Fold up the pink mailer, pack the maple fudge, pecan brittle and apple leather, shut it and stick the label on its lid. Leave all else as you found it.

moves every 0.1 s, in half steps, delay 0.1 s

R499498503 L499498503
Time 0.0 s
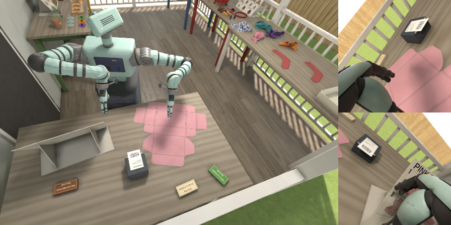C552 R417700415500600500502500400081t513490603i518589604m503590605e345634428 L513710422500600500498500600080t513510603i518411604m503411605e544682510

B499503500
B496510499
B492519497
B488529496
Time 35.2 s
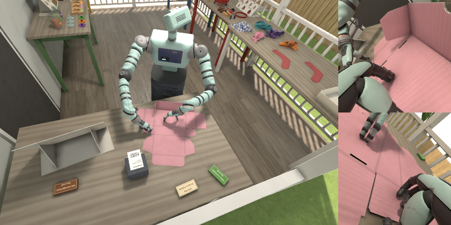C552 R475756409510599495590489458028t513512591i513568592m505536562e433701487 L520753432498600499600502507080t513511603i518411604m503410605e596719482

R504500500 Lm502514502
R505490502
R505478502 Lt500499500
R509468500e491478496
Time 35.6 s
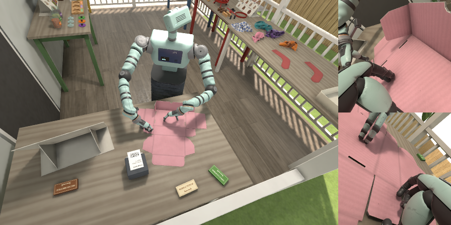C552 R476754409510599495590489458029t512510591i513568592m505536562e432700487 L520753432498600499600502507080t513511603i518411604m504411605e596719482

R513466500
R518464500
R520466499t502502500
R524468499 Lm501513502
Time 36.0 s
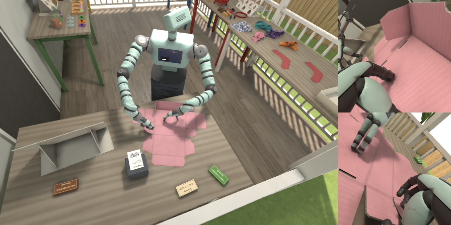C552 R479746408510599495590489458030t512510591i513568592m505536562e431695486 L520753432498600499600502507080t513510603i518411604m504411605e596719482

R522474500t502502499
R503482501499500498500
R480494501497500495500
R465522502497500490500
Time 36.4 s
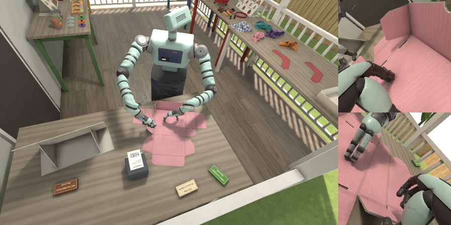C552 R479743408512599494590487458028t514512590i513568592m505536562e429694486 L520753432498600499600502507080t513510603i518411604m504410605e596719482

R461548502497500490500t499499500
R474554502496500493500 Lm501513503
R489548501497500495500
R507528501498500496500
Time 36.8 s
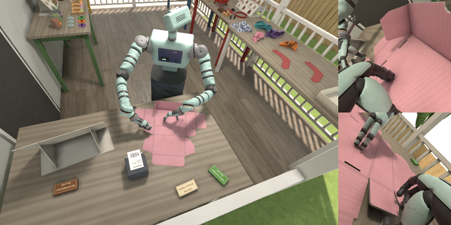C552 R474753409518598492589480459028t513511590i513568592m505536562e430702489 L520753432498600499600502507080t513510603i518411604m503410605e596719482

R521508501
R526498498
R528494497498500501500
R529470499489500501500
